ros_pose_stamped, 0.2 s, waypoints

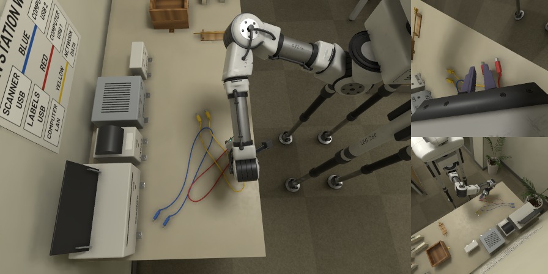R 571 131 54, -5 -63 -77, -65 61 -46, 17. Base. Camera 688 420 890, 0 -35 -94, -100 3 -2
pose: {position: {x: 0.5707, y: 0.1307, z: 0.0540}, orientation: {x: 0.316, y: -0.887, z: 0.308, w: 0.139}}
gripper: {position: 0.0171}
base: {forward: 0.0000, left: 0.0000, turn_left: 0.000}

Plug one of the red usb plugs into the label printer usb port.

pose: {position: {x: 0.5714, y: 0.1328, z: 0.0370}, orientation: {x: 0.316, y: -0.886, z: 0.308, w: 0.140}}
base: {forward: -0.0001, left: 0.0001, turn_left: 0.000}
